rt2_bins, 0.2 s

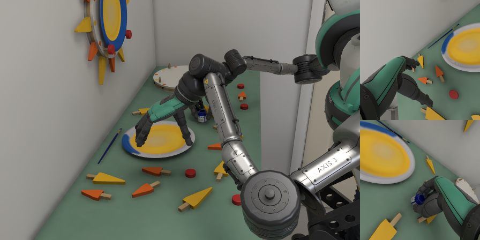R 489 -255 28, -1 0 -100, 98 -20 0, 24, tips 15 26 124, 21 66 126, 4 64 125, -12 59 122, -27 61 109. L 532 95 131, 0 0 -100, -100 0 0, 96, tips 15 12 123, 21 -106 124, 4 -106 125, -13 -107 122, -28 -104 102. Base. Camera 331 878 603, 18 -87 -46, -98 -19 -3

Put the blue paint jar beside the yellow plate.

0 128 128 125 128 128 128 230 128 128 128 128 128 128 128 128 128 128 128 128 128 128 128 128 128 128 128 128 128 0 128 128 128 128 128 128 128 128 128 128 128 128 128 128 128 128 128 128
